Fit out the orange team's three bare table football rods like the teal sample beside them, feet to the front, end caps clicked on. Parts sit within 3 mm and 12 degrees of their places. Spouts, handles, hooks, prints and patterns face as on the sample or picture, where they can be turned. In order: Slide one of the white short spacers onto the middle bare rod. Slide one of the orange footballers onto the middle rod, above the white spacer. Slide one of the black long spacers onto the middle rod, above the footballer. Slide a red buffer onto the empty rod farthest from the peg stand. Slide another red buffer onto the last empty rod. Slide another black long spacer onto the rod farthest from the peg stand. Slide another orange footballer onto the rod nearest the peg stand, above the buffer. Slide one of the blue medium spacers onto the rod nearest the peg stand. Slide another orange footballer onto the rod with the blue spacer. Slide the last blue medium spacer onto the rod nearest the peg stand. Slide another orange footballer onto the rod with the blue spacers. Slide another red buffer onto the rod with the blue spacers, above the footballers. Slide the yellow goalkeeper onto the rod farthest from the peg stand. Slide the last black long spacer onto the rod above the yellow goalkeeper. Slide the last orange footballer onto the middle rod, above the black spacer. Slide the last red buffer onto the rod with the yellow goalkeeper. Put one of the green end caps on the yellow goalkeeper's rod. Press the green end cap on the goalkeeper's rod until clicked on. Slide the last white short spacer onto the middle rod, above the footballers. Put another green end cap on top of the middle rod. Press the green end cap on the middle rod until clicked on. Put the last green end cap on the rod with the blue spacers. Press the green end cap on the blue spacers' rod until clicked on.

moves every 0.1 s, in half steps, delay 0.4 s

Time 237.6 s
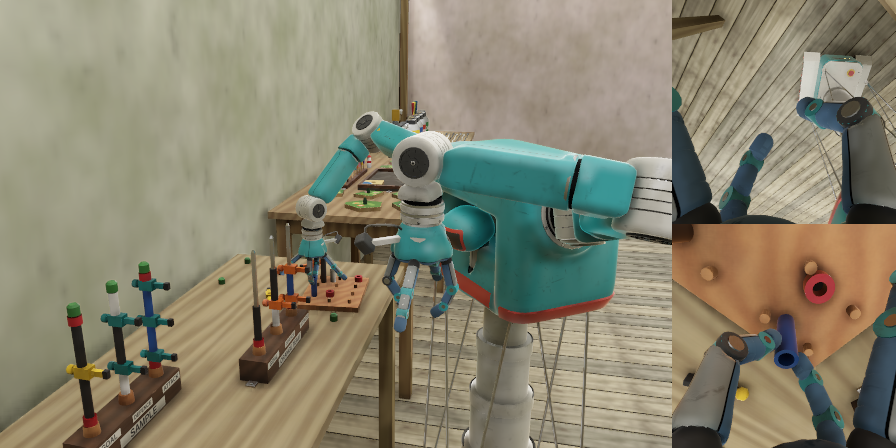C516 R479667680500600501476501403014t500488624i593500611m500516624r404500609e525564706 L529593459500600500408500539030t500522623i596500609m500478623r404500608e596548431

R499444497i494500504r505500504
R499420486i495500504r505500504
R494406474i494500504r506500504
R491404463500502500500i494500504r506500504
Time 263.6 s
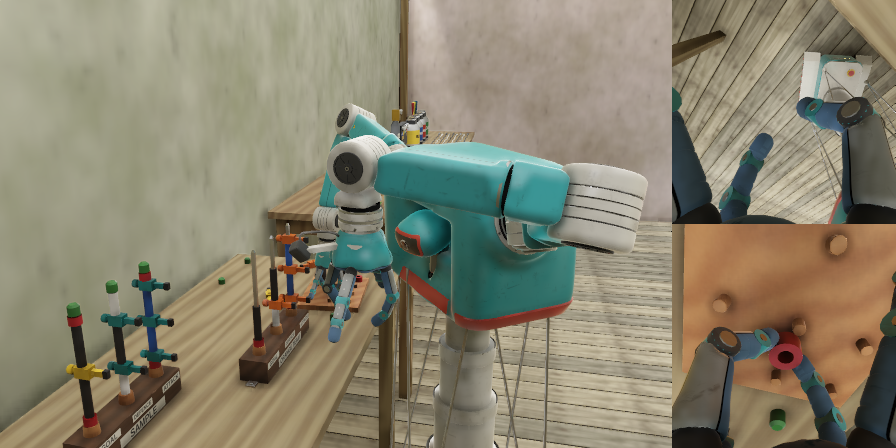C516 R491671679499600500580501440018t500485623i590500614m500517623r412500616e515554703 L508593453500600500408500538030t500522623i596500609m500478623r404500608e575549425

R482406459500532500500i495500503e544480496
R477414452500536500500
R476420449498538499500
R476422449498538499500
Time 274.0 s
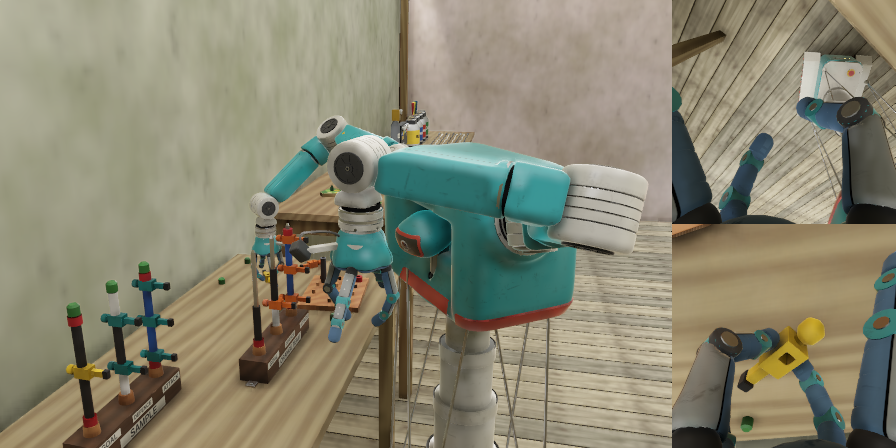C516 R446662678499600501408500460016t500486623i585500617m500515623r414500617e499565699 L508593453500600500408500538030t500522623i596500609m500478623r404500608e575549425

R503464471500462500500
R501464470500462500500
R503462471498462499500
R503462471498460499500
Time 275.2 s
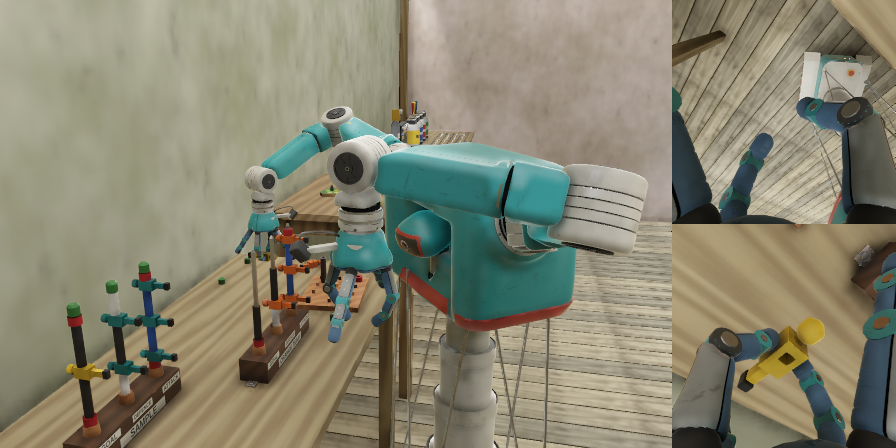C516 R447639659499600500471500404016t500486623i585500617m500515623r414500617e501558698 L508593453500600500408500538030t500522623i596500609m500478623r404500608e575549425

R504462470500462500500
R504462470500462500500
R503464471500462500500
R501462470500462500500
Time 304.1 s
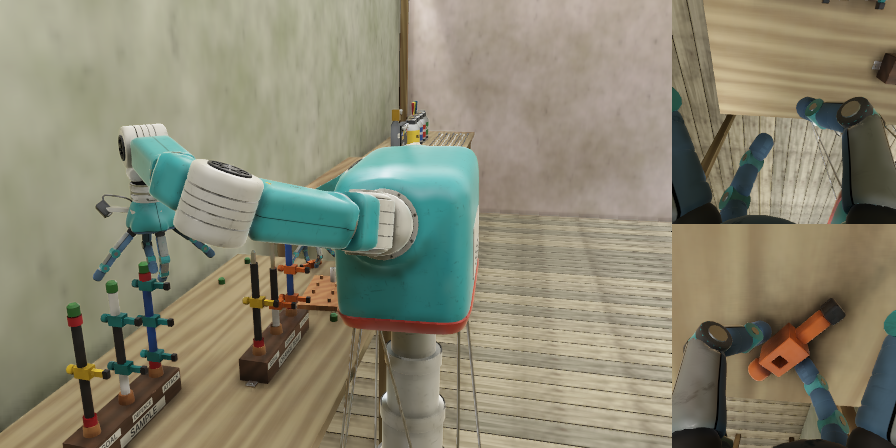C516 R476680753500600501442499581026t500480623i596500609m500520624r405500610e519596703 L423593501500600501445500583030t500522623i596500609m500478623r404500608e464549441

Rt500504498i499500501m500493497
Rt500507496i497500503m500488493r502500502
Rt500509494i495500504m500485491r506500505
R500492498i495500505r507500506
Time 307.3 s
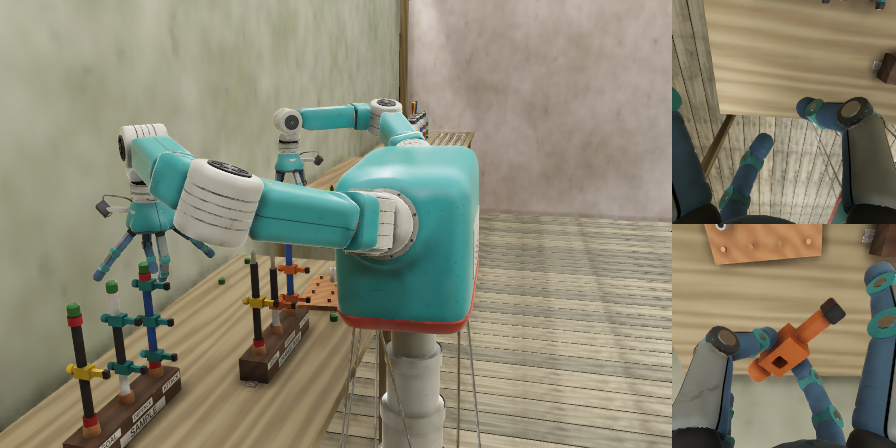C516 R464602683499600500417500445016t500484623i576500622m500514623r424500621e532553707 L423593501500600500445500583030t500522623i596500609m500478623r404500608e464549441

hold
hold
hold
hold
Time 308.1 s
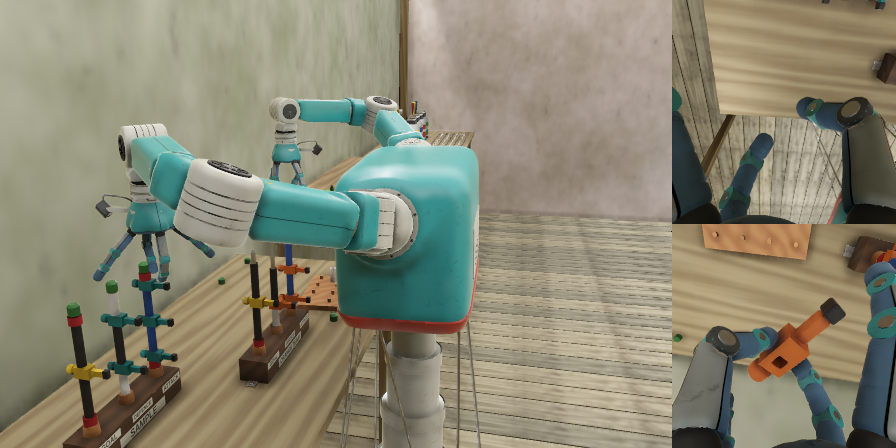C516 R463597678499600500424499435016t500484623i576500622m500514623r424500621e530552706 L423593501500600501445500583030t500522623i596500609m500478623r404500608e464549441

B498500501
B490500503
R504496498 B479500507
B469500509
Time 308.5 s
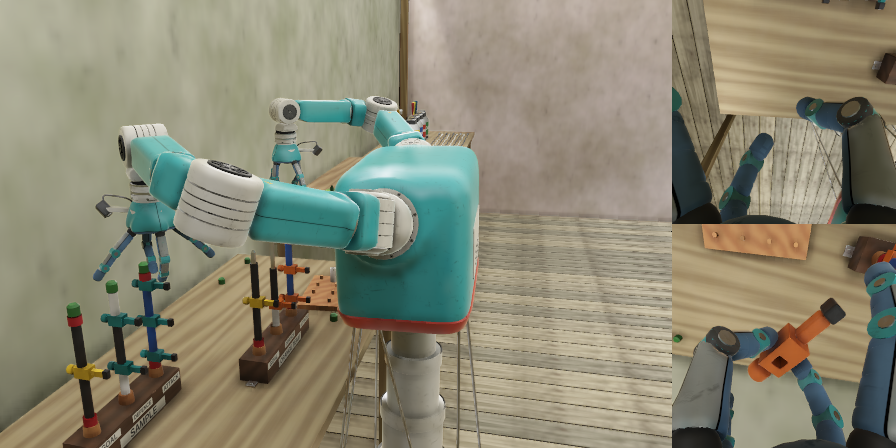C516 R464598678499600500424499435016t500484623i576500622m500514623r424500621e530552706 L423593501500600501445500583030t500522623i596500609m500478623r404500608e464549441

B459500511
B450501515
B444501518
B438500524
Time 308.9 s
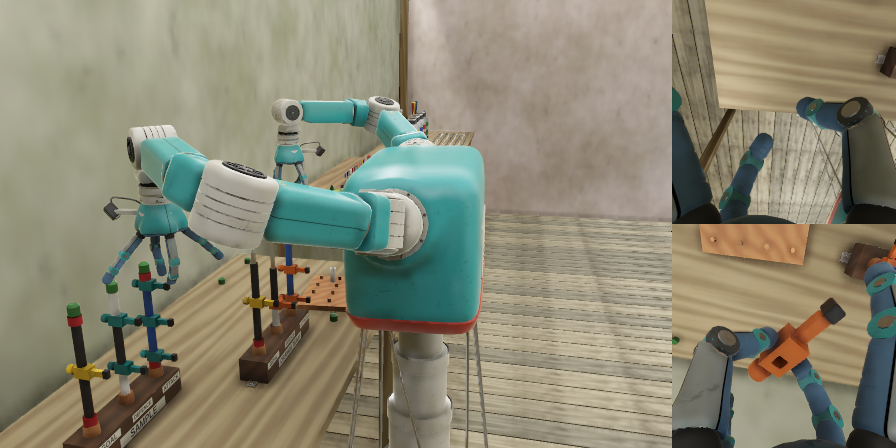C516 R469598674500600500425500434016t500484623i576500622m500514623r424500621e535552704 L432593497500600501443500582030t500522623i596500609m500478623r404500608e474549437

R504496498 L506496498 B435501526
B431501526
B432501529
L504496498 B435501531
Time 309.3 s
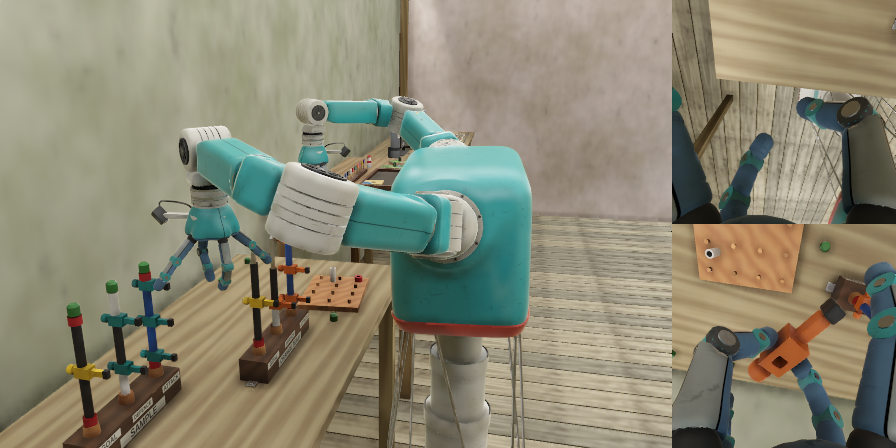C516 R488597666499600500428499431016t500484623i576500622m500514623r424500621e552552699 L458593488500600501440500580030t500522623i596500609m500478623r404500608e502549430

R498498500 B438501532
B444501533
B452501532
B460501532
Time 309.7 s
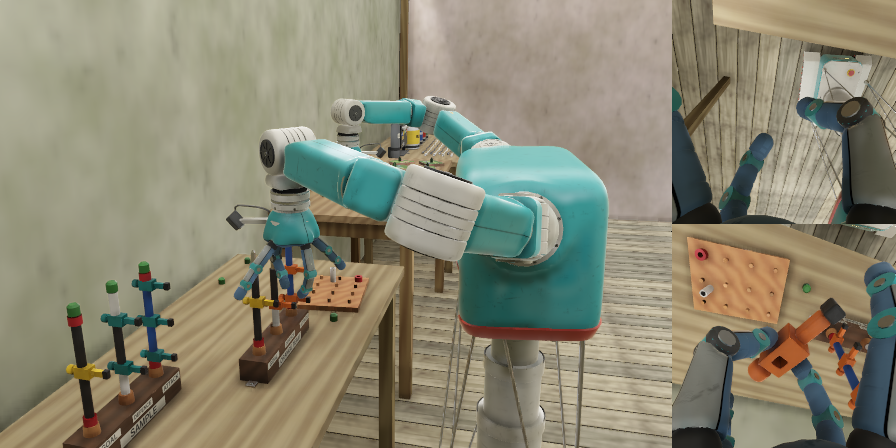C516 R512597658499600500431499428016t500484623i576500622m500514623r424500621e574552693 L490593478500600501436499577030t500522623i596500609m500478623r404500608e536549423

B470501529
B481501525
B492501521
B504502521
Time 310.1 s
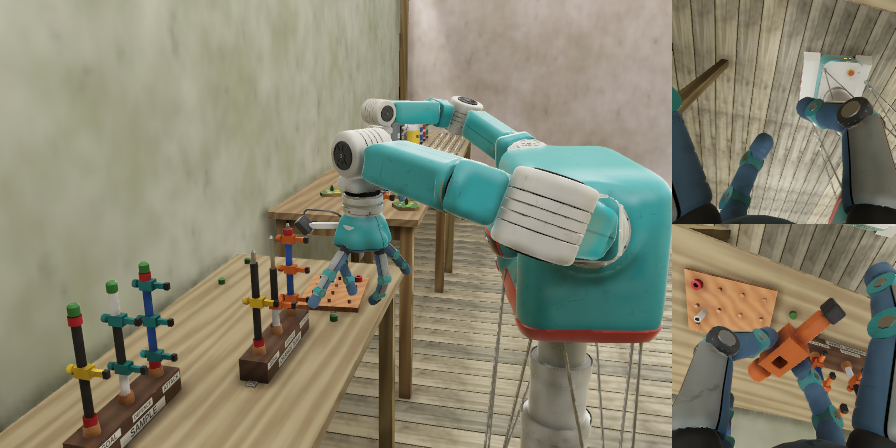C516 R529597652499600500434499425016t500484623i576500622m500514623r424500621e590552690 L514593471500600501433499574030t500522623i596500609m500478623r404500608e562549418

B516502528
B526503537
B534503543
L500498500 B541504549
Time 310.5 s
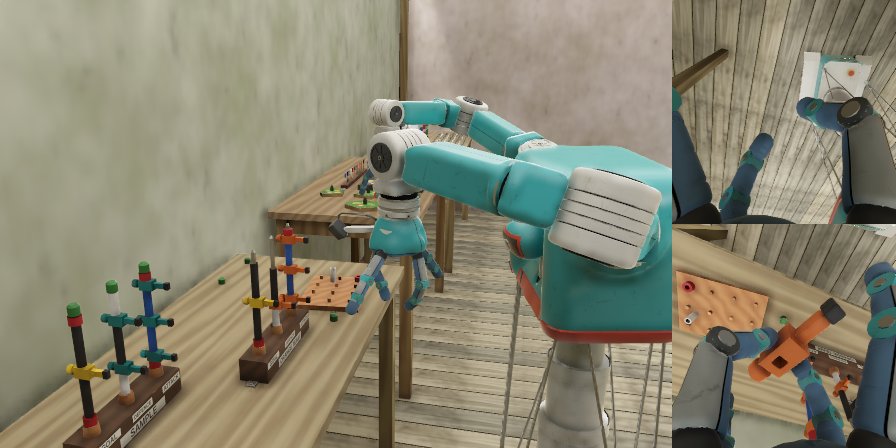C516 R527597646499600500438499421016t500484623i576500622m500514623r424500621e586552687 L523593465500600500429499571030t500522623i596500609m500478623r404500608e574549414

B545505553
B546506556
B543507551
B537508537
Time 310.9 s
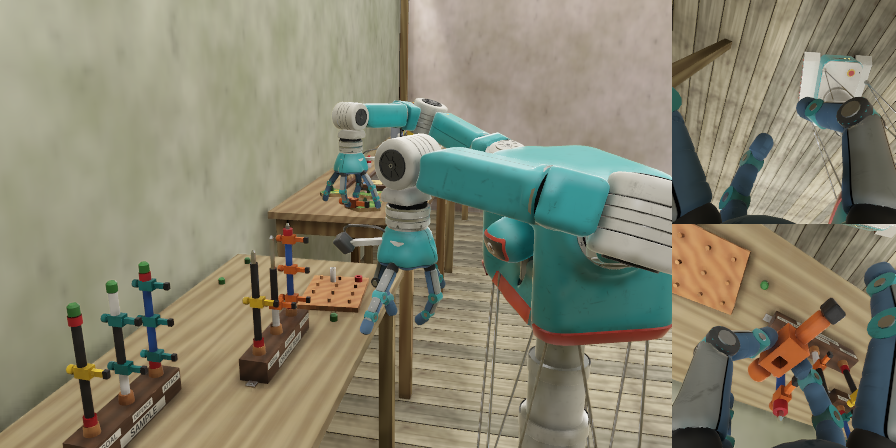C516 R499597630499600500451499413016t500484623i576500622m500514623r424500621e551552680 L523593451500600500419499558030t500522623i596500609m500478623r404500608e582549409

B529510521
L504496502 B521511506
R507496504 L503496502 B511512490
hold
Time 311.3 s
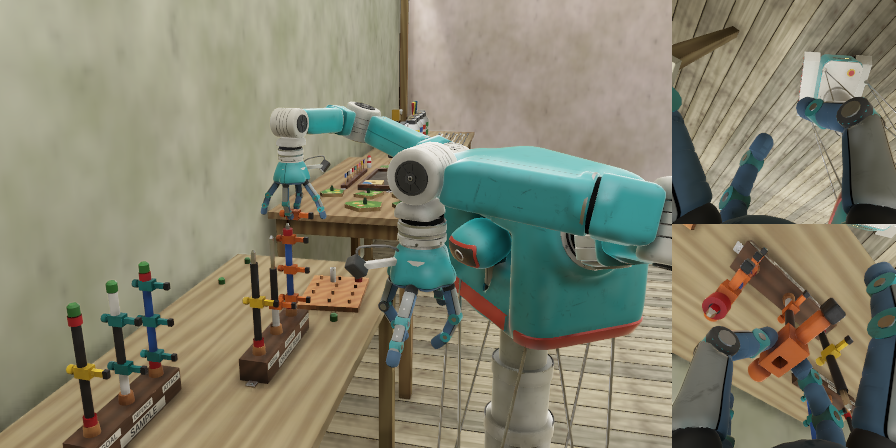C516 R466598604500600500470500405016t500484623i576500622m500514623r424500621e507552664 L527593433500600501409500541030t500522623i596500609m500478623r404500608e594549404

hold
R503496499
hold
L499498502
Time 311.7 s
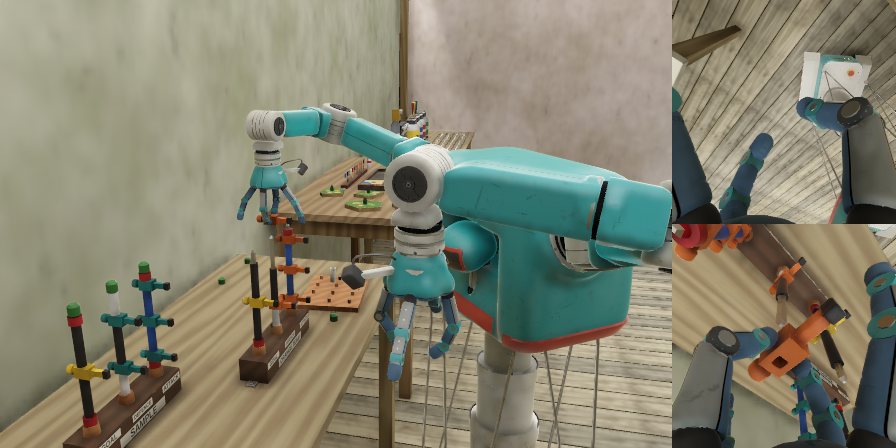C516 R461598602500600500471500404016t500484623i576500622m500514623r424500621e501552662 L523593431500600501408500540030t500522623i596500609m500478623r404500608e590549403

hold
hold
hold
hold
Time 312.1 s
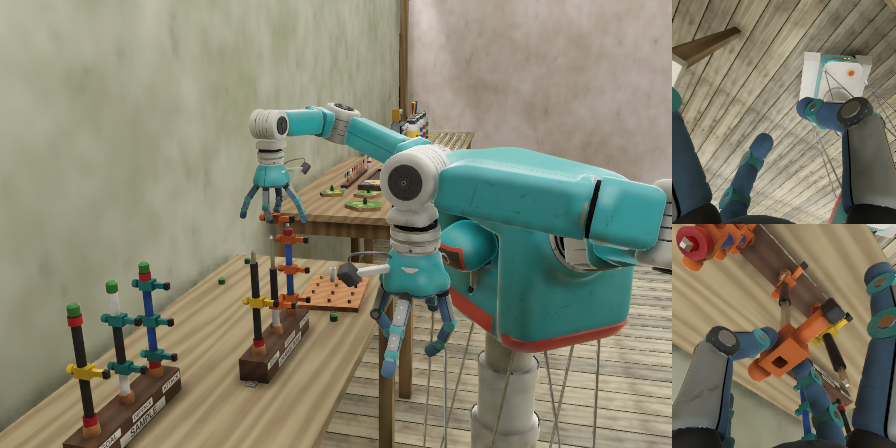C516 R461598602500600500471500404016t500484623i576500622m500514623r424500621e501552661 L523593431500600500408500540030t500522623i596500609m500478623r404500608e590549403

R497506494499498497500m500489495 B500500500
R494514487t500508496m500491495
R497524489499498497500t500507497m500492496
R498530496t500506497
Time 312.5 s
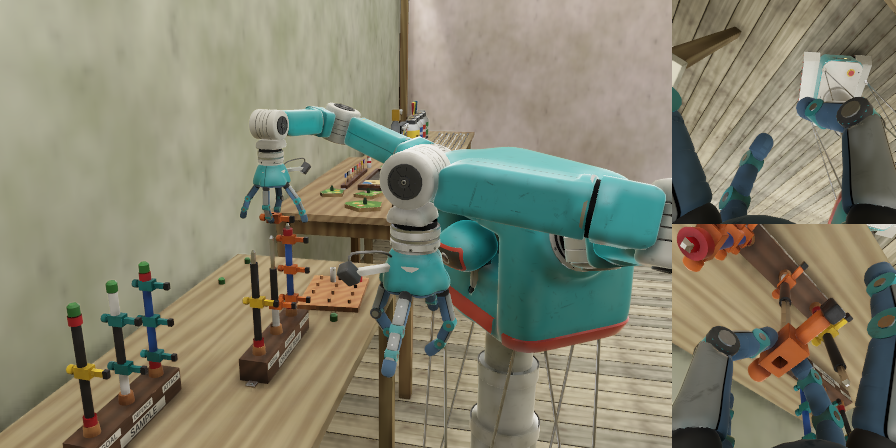C516 R461598602500600500471499404016t500484623i576500622m500514623r424500621e501552661 L523593431500600500408500540030t500522623i596500609m500478623r404500608e590549403

R500534500i501500499m500492497r499500500
R502534501t500505498i503500499m500493497r497500499
R503534502
R503536499501500503500i503500499r497500499
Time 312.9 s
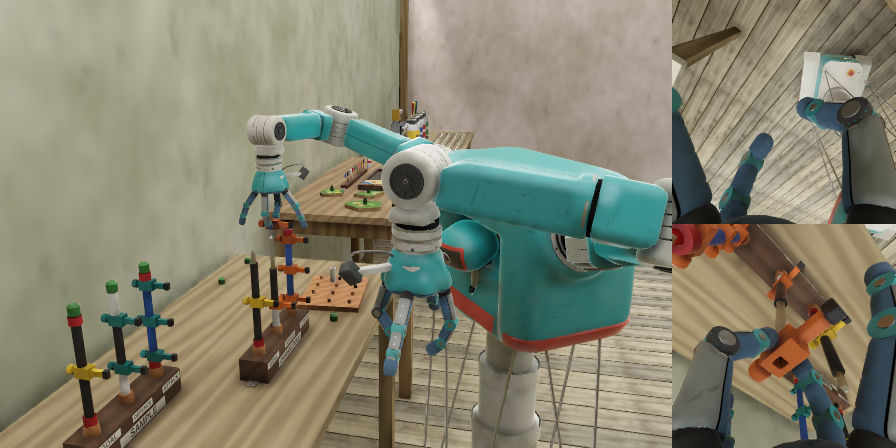C516 R460603600502600499472500404016t500485623i576500622m500514623r424500621e499554660 L523593431500600500408500540030t500522623i596500609m500478623r404500608e590549403

R503528499509500512500i502500499r497500499
R504518498515500522500i502500499r498500499
R505512498518500529500r498500499
R505512498518498529500i502500499r498500499
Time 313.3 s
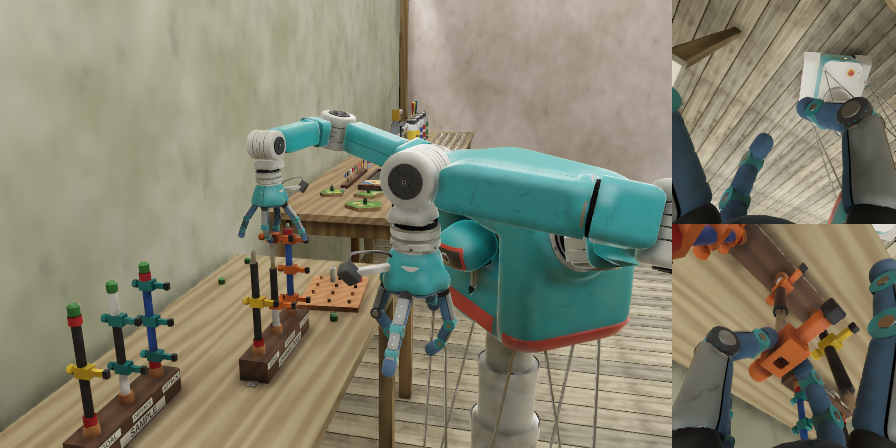C516 R460611600501600500473500404017t500485623i579500620m500515624r421500620e499557661 L523593431500600500408500540030t500522623i596500609m500478623r404500608e590549403

R504514498519496527500
R504516498519496527500m500494497r498500499
R504514498519496527500
R503514499519496527500i501500499r498500498
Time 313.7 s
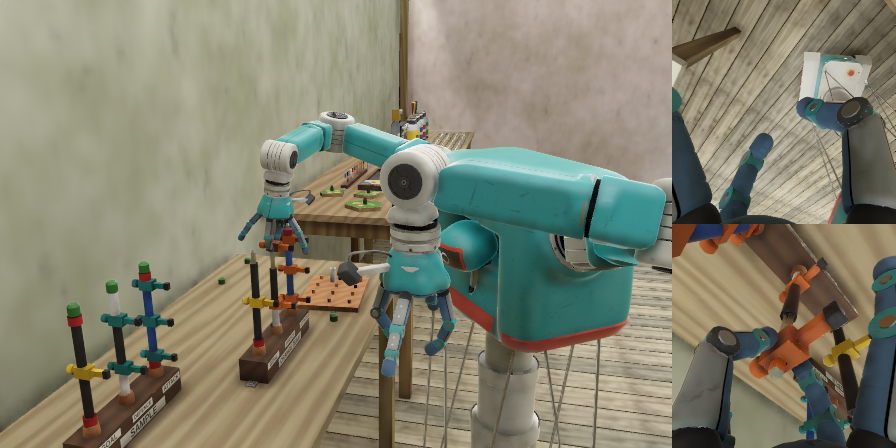C516 R460615600483598512472507404016t500484623i581500620m500514623r418500619e498557659 L523593431500600500408500540030t500522623i596500609m500478623r404500608e590549403

R504516500518496529500r497500498
R504516500518496529500m500495498r499500499e481510477
R503516499519494527500
R503518499518494524500
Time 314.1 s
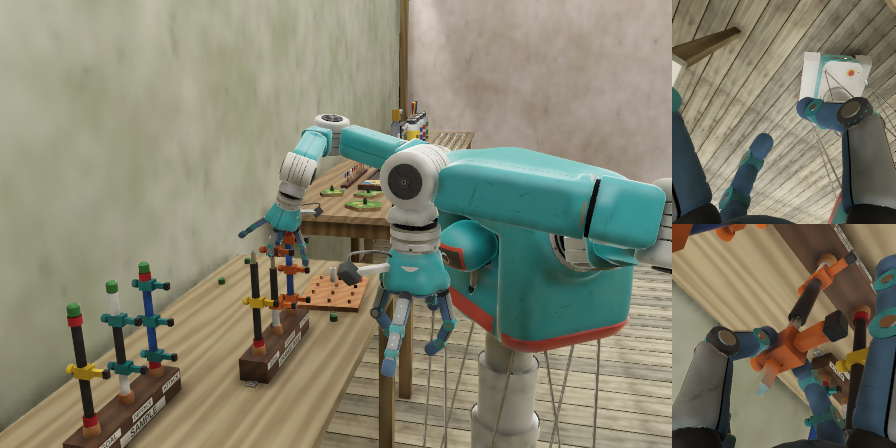C516 R460618599463590525473516405016t500484623i582500619m500514623r416500618e494559656 L523593431500600500408500540030t500522623i596500609m500478623r404500608e590549403

R503524499510496515500r502500501
R503526499
R502516501
hold
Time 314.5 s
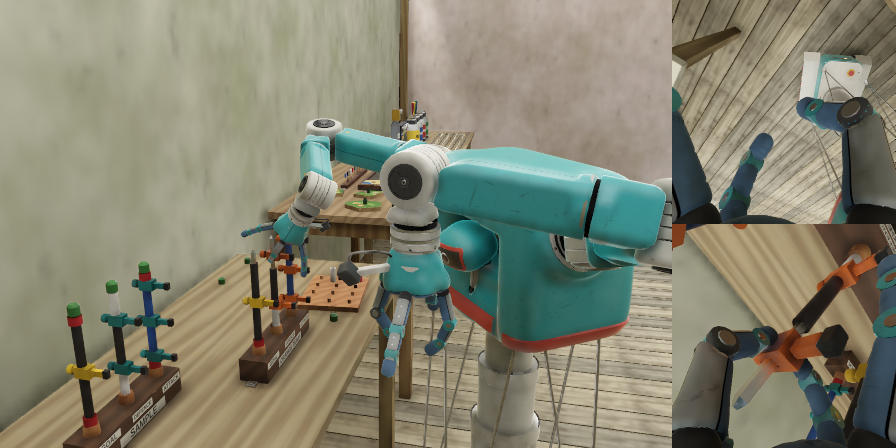C516 R461622599445576535473523407017t500484623i582500618m500514623r415500617e490562651 L523593431500600500408500540030t500522623i596500609m500478623r404500608e590549403

hold
hold
R502500501t500503498m500497499
Rt500499500m500499500
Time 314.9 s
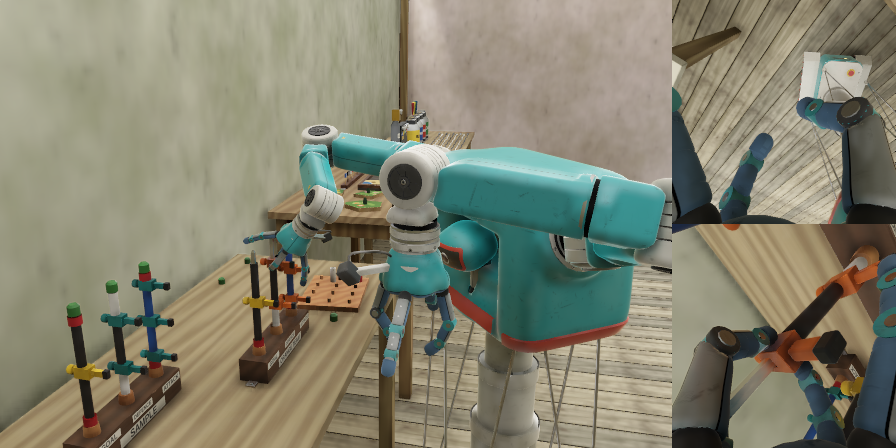C516 R461625599443574535473524407017t500484623i582500618m500514623r417500618e489565650 L523593431500600500408500540030t500522623i596500609m500478623r404500608e590549403

R502498501t500498500m500502500
R502490501t500497500m500503500
R500470500498502496500t500497500m500504500
R500450500493502489500t500493500i504500498m500508500r496500498
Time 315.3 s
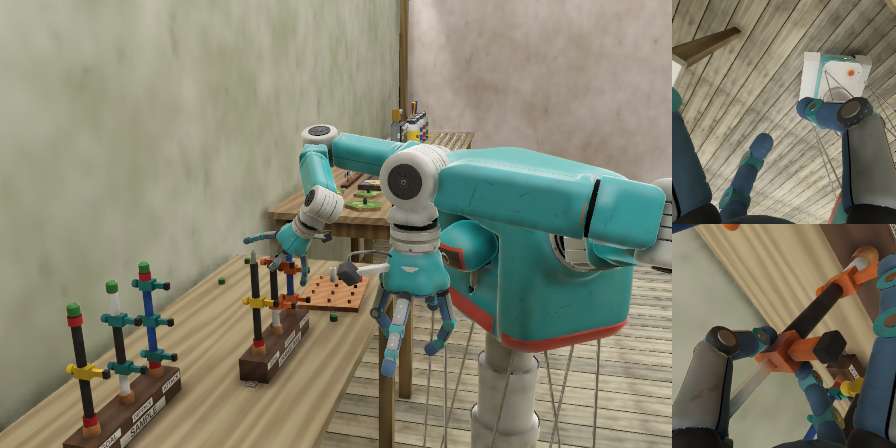C516 R461626599443575535473524407018t500483623i582500618m500515623r417500618e489565650 L523593431500600500408500540030t500522623i596500609m500478623r404500608e590549403

R499440502487504479500t500495500i509500494r492500495
R496438502481506473500i510500493r491500493
R496440502478508469500i508500494m500503500r495500496
R498440503478508469500i506500495r495500495
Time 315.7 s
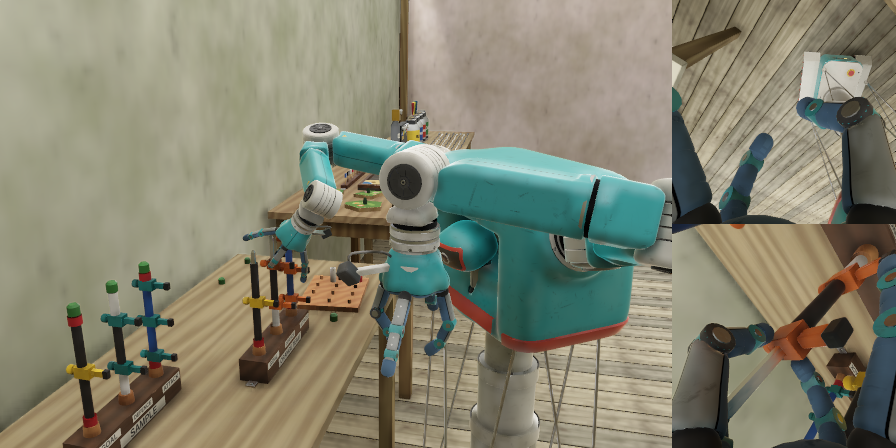C516 R461621599447578534473522406027t500479623i584500618m500519623r415500617e490561651 L523593431500600500408500540030t500522623i596500609m500478623r404500608e590549403

R501430507479510472500r494500494
R506424517482514476500
R522442550488520484500r494500495
R540468583493524492500i501500499r497500497
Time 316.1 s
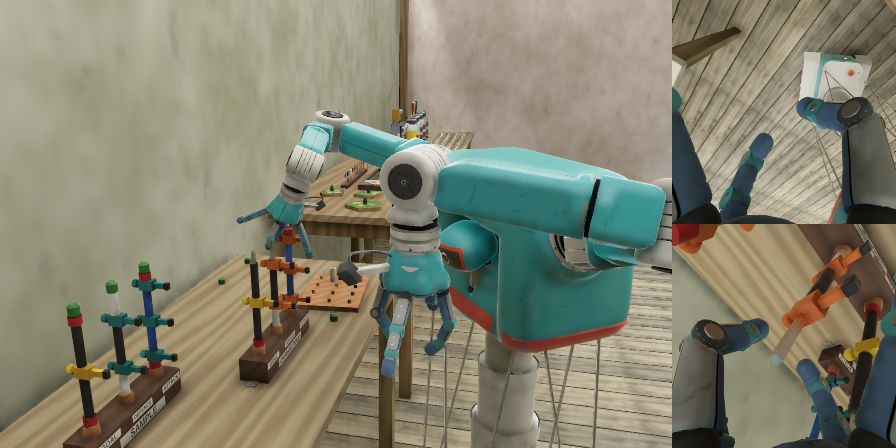C516 R460608600466591523472514405035t500475623i594500611m500524623r409500613e496554657 L523593431500600500408500540030t500522623i596500609m500478623r404500608e590549403

R549488599496524495500r497500497
R548494601498524496500
R549498599498524496500r498500498
R549498599496522495500r498500498
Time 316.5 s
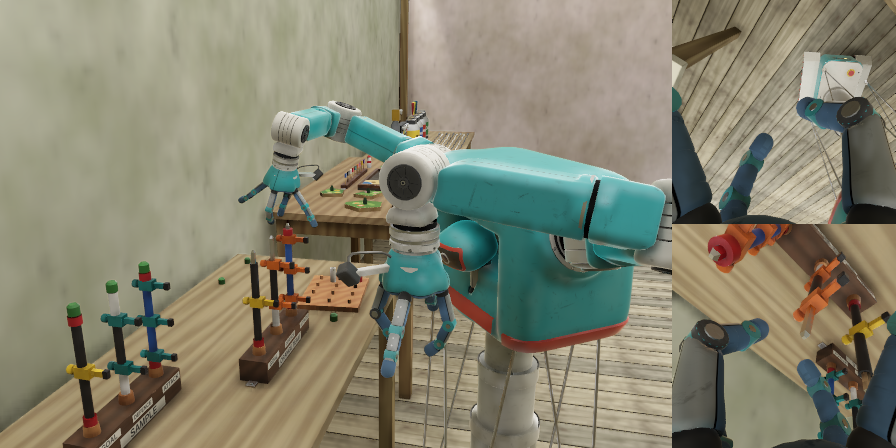C516 R465597609481597517461508408036t500475623i596500609m500525623r405500610e506550666 L523593431500600501408500540030t500522623i596500609m500478623r404500608e590549403

R550498602496522495500
R550498602496524495500r498500498
R548500601495524497500r498500498e610500521
R548504598495524497500r498500498
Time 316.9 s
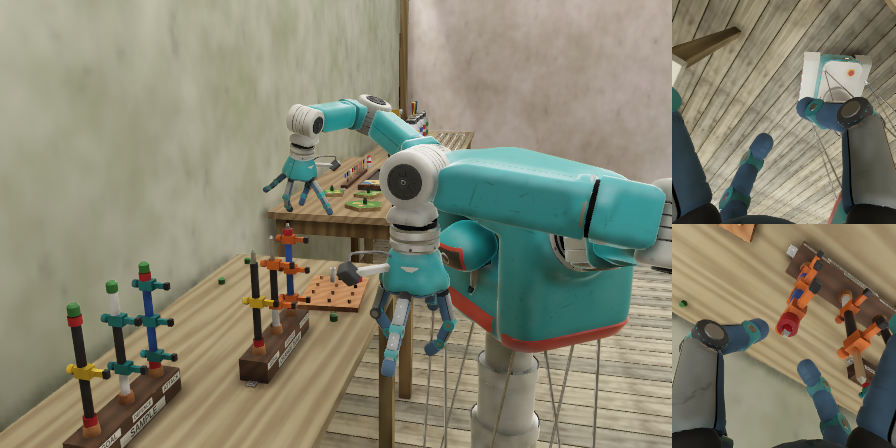C516 R476596631486598516446506416036t500475623i596500608m500525623r407500612e528548678 L523593431500600501408500540030t500522623i596500609m500478623r404500608e590549403

R546516597495524497500r498500498
R546532593495524497500r498500498
R541550585495524497500
R536564578497524498500e549506495
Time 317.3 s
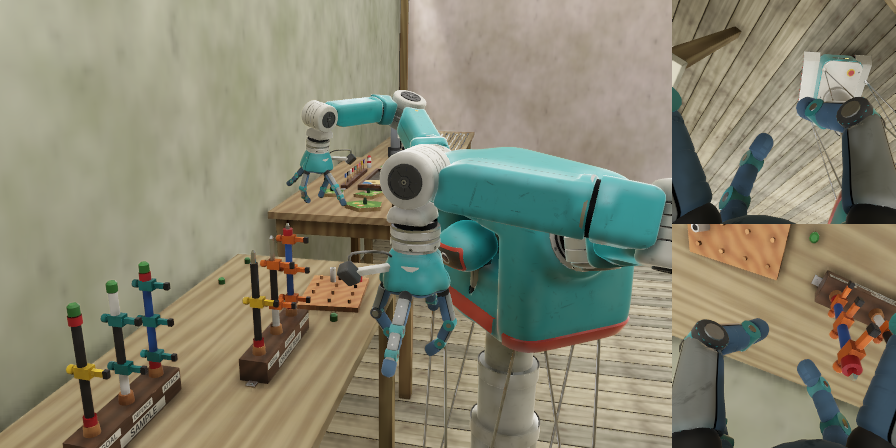C516 R486597652491599514432504427036t500475623i596500608m500525623r409500613e552547683 L523593431500600501408500540030t500522623i596500609m500478623r404500608e590549403

R534578570497524498500r496500497
R529584562494524499500
R528586560494524499500r496500496
R529586558496522500500r497500497
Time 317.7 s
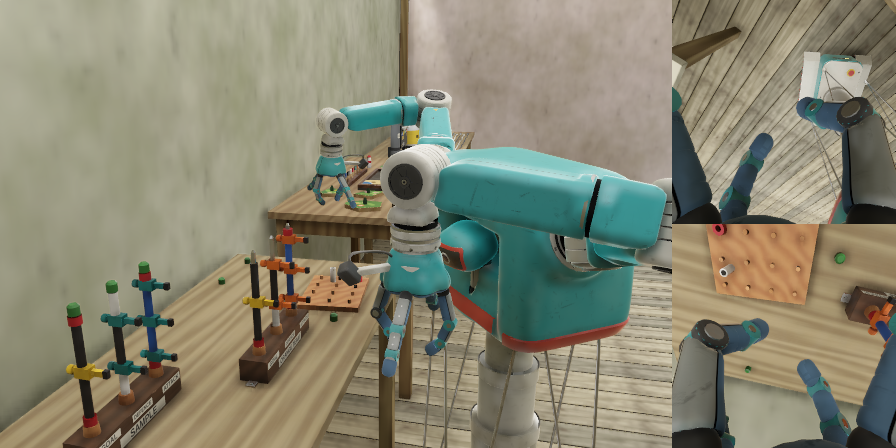C516 R495608671496599511420504440036t500475623i596500608m500525623r410500614e567547682 L523593431500600501408500540030t500522623i596500609m500478623r404500608e590549403

R529586558496522500500r497500497e495510504
R528588560496524500500r496500496e486514508
R528588560496522500500e471506507
R529588558494522499500e450492504
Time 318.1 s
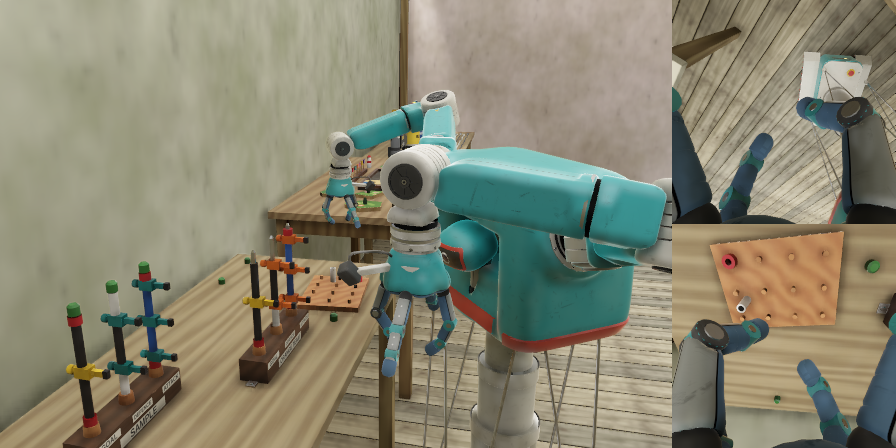C516 R502626684498600508411502455036t500475623i596500608m500525623r408500612e570547681 L523593431500600501408500540030t500522623i596500609m500478623r404500608e590549403

R528586555493522501500e437496506
R527584554495522502500e430506506
R525572549496520500500e428512505
R521556540497516501500e436516503
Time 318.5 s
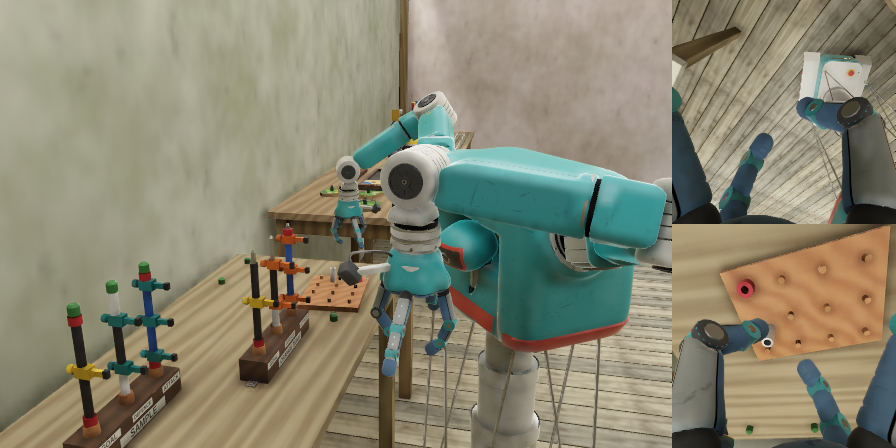C516 R508646697500600504405501470036t500475623i596500608m500525623r408500612e564548682 L523593431500600500408500540030t500522623i596500609m500478623r404500608e590549403

R510528522
hold
hold
hold
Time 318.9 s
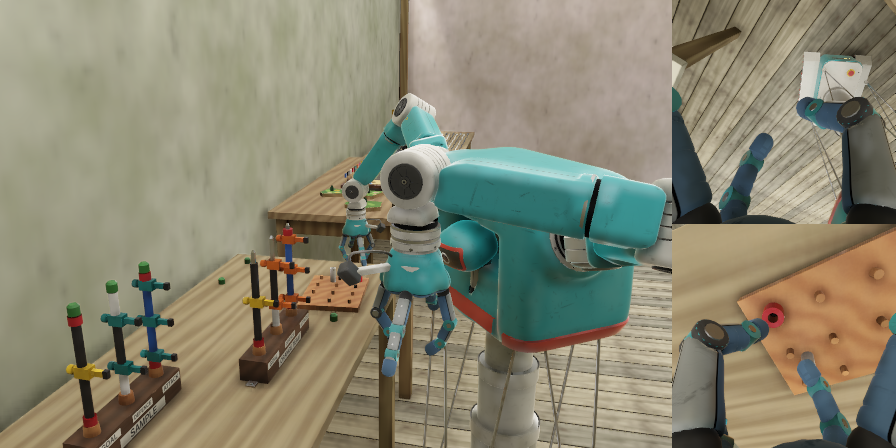C516 R513662707500600500401500484036t500475623i596500608m500525623r408500612e549550683 L523593431500600500408500540030t500522623i596500609m500478623r404500608e590549403

hold
R500498500
R500504500
R499516502
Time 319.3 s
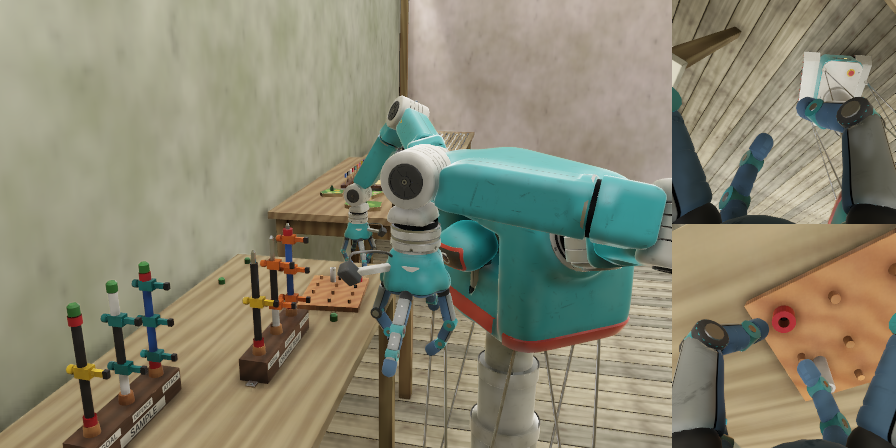C516 R513663708499600501401499485036t500475623i596500608m500525623r408500612e548551683 L523593431500600500408500540030t500522623i596500609m500478623r404500608e590549403

R499534502e453516498
R500554500e425526494
R502558501
R499542502
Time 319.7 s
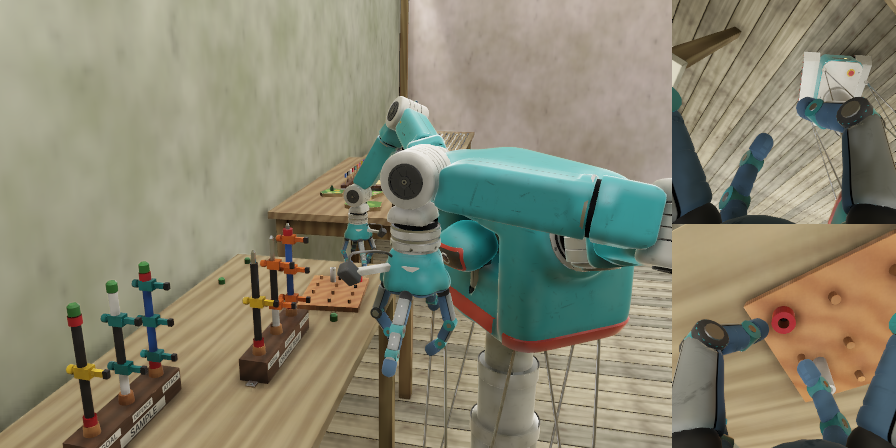C516 R513665708499600500401499485036t500475623i596500608m500525623r408500612e546552684 L523593431500600500408500540030t500522623i596500609m500478623r404500608e590549403

R501522503
hold
hold
hold
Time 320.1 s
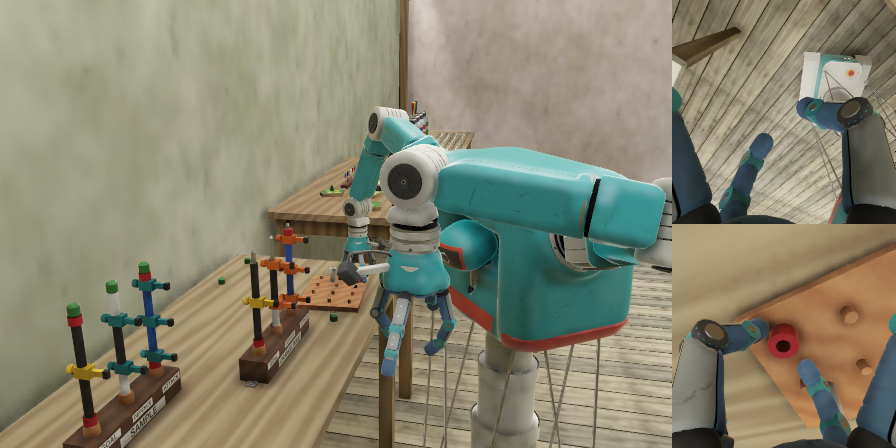C516 R513676708500600501401500485036t500475623i596500608m500525623r408500612e532557682 L523593431500600500408500540030t500522623i596500609m500478623r404500608e590548403

hold
hold
Rt500505500m500496500
Rm500495500
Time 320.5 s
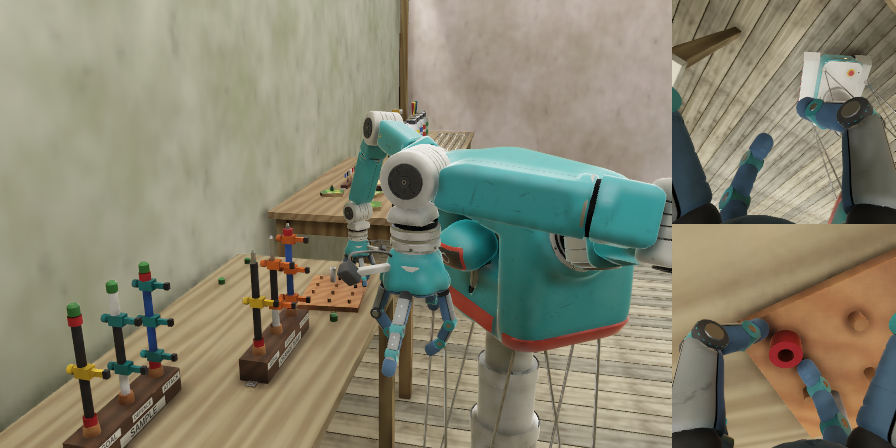C516 R513677709499600501401500485036t500475623i596500608m500525623r408500612e531558682 L523593431500600500408500540030t500522623i596500609m500478623r404500608e590548403

Rt500506500m500495500
Rt500506500m500495500
Rt500505500m500495500
Rt500506500m500495500
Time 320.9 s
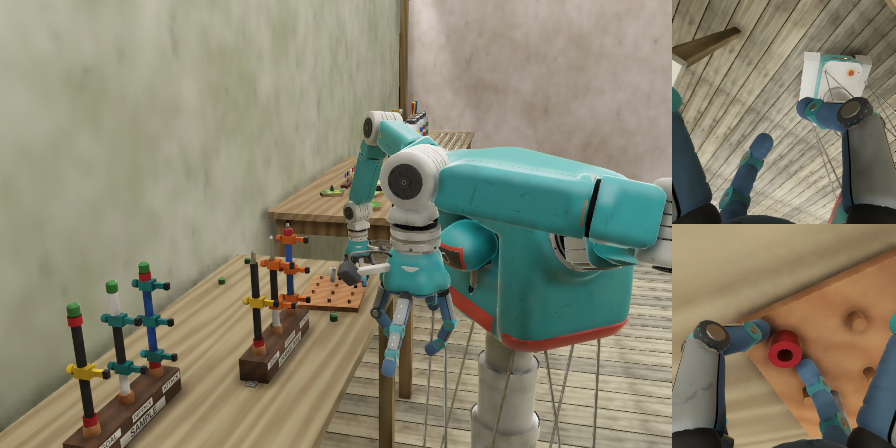C516 R513677709499600501401500485030t500479623i596500608m500522623r408500612e531558682 L523593431500600500408500540030t500522623i596500609m500478623r404500608e590548403

Rt500501499m500498499
Rt500504498i499500501m500493497r497500497
Rt500508495i496500503m500488494r499500499
Rt500510495i495500504m500486493r502500502
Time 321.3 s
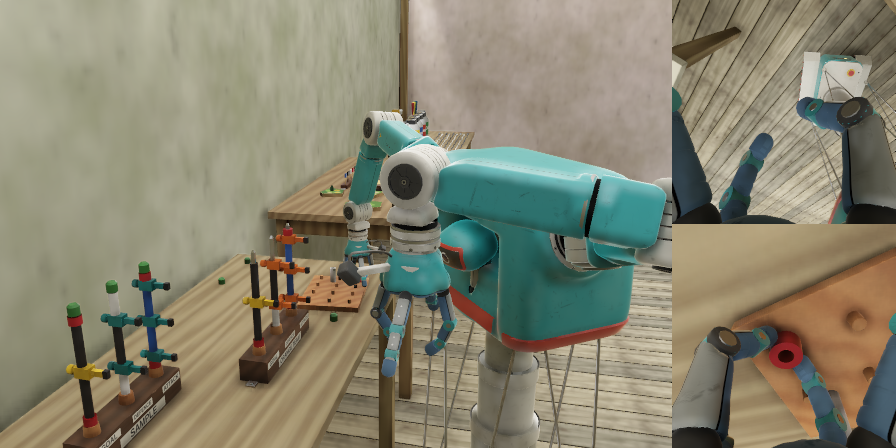C516 R513677709499600501401499485020t500485624i596500608m500518624r408500612e531558682 L523593431500600500408500540030t500522623i596500609m500478623r404500608e590548403

R501494498i495500504r504500503
R501472498i495500504r504500503
R498444495i495500504r504500503
R493422480500496500500i494500504r504500502
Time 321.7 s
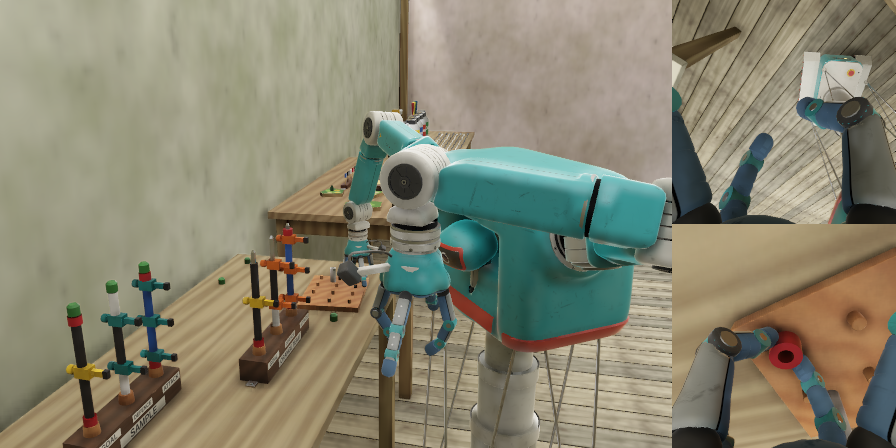C516 R513677709499600501401499485018t500485623i593500611m500517623r409500613e531558682 L523593431500600500408500540030t500522623i596500609m500478623r404500608e590548403

R485412462500492500500i494500504r502500501e575450497
R477416448500490500500i494500503r502500501e556454490
R469420434501488498500i494500503r505500503
R463426424500486500500i494500503
